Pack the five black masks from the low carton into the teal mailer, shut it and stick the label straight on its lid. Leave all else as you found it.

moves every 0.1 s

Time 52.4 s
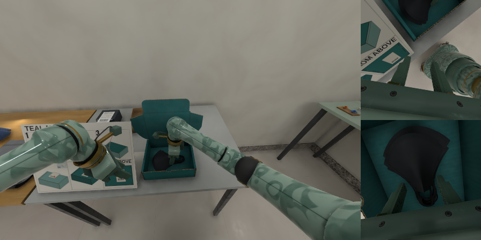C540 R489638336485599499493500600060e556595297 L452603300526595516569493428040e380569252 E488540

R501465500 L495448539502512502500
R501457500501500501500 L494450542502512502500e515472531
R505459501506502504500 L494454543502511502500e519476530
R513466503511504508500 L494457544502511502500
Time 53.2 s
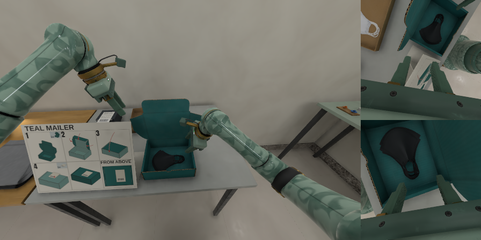C540 R511615340459588525504474596060e583597289 L446566343525596508531499405040e400545280 E488540

R556490512505498516500e553500465 L493517545501518505500
R555486515501495516500e544492473 L494539533500517505500
R548480521496493516500e530486490 L496542519500513504500
R537474527492492517500e514481509 L498534508501508503500
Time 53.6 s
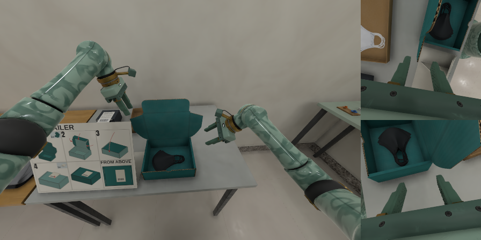C540 R533608348437575520503476597060e602594279 L444580356522598501508499400040e417547288 E488540

R516472532487492516500e494477531 L498519503501503502500
R497473534483492513500e477474545
R487480527485493508500
R487489516490496504500
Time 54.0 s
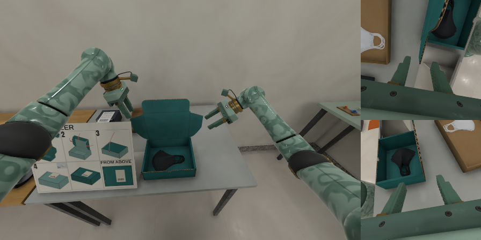C540 R532598361424565497494498600060e596584294 L444583356521598501507500400040e418549287 E488540

R493495507
R498498501499500500500
hold
hold
hold
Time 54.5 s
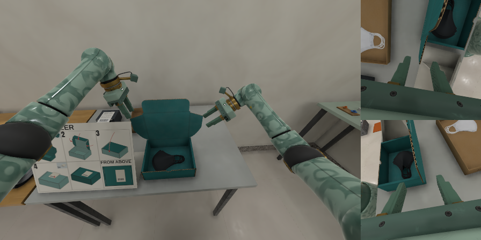C540 R531598362424564494493500600060e593582298 L444583356521598501507500400040e418549288 E488540

hold
hold
L500499499
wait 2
R494505499500500500464 L501505499500500500484
R488510499 L503511499
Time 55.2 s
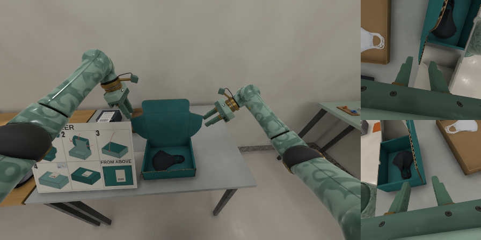C540 R529600362424564494493500600028e592582298 L444585356520598501507500400024e418550288 E488540

R482515499 L504517500
R478517499 L504520500
R480516498 L504518500
R486512498 L503512500
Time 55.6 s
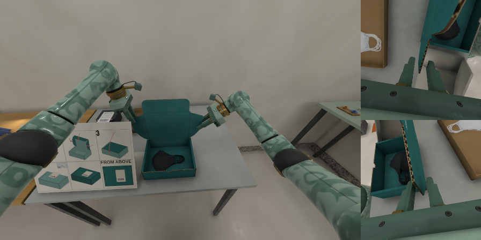C540 R521606361424564494493500600024e587586298 L446593356521598501507499400024e419555287 E488540

R493506499 L502506499
hold
hold
hold
R500499499500500500476 L500500500500500500476
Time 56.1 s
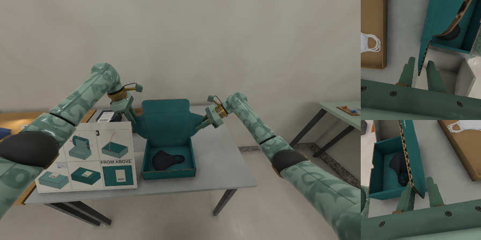C540 R520607361424564495493500600024e585587297 L446594356521598501507500400024e419556287 E488540

hold
L500499499
hold
R504499499500503500500 L503499499501498500500
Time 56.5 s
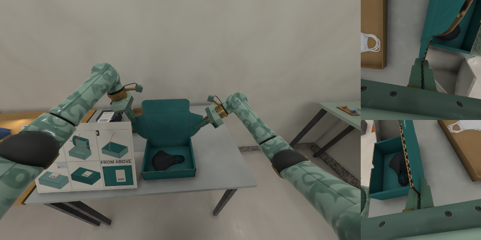C540 R520607361424564495493500600002e585587297 L446594356520598501507499400002e419556287 E488540

R510499498500507500500 L510499497501493500500
R515500497500513500500 L516499495500487500500
R517500495500519500500 L519499493500481499500
R515500494500523500500 L519499492500477499500
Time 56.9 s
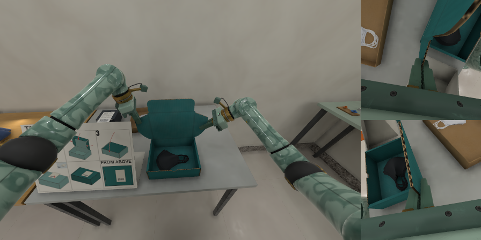C540 R526607360424564509512500599002e593591290 L452594354520598505526500403002e417558286 E488540

R511500493500525500500e519514471 L516499491500475499500
R505500492500527500500e513515472 L512499490500473499500
R499500492501528500500e506515474 L509499489501472499500
R496501492501527500500e499517477 L507500489502472499500
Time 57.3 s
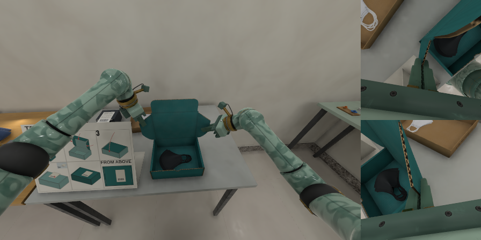C540 R528607357436563543555499584002e600598277 L458594350515598515566502425002e413560284 E488540

R495501492502526500500e490519480 L507500490502473499500
R494501492502527500500e481522482 L508500491502473498500
R494501493502527501500e472524484 L509500491502473498500
R493502494502526502500e464525484 L510500492503473498500
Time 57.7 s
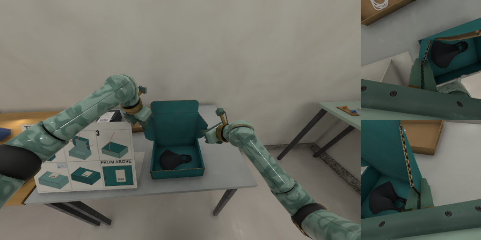C540 R526608354455561565581497558002e592607268 L462594346509597523588503453002e409560282 E488540

R493502495503525502500 L510501492504474498500
R492502494504525502500 L508501492505475497500
R490503493505523503500 L505502491506477497500
R487503493507521503500 L501503490508479497500
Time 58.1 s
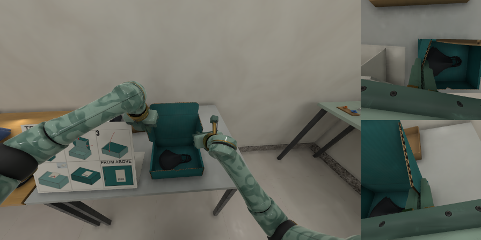C540 R523608351480555581597498524002e574616260 L465595342501595532599503489002e409559282 E488540

R485504492509517503500 L497505489510483497500
R485506491512511503500 L493508486513488497500
R487508489515506502500e505503480 L490510484516493498500
R489509488517502502500e515501482 L490512482518497500500
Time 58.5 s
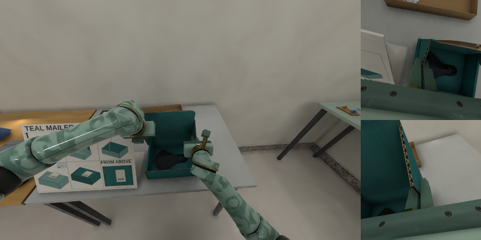C540 R516611347494535594600501506002e567619251 L462599336496586551600500508002e402564277 E488540

R492510489518500501500e517500484 L490514482519500501500
R494510491516499500500 L492514484517502501500
R497508494512498499500 L495511488513502501500
R499506497507499499500 L498506493508501501500
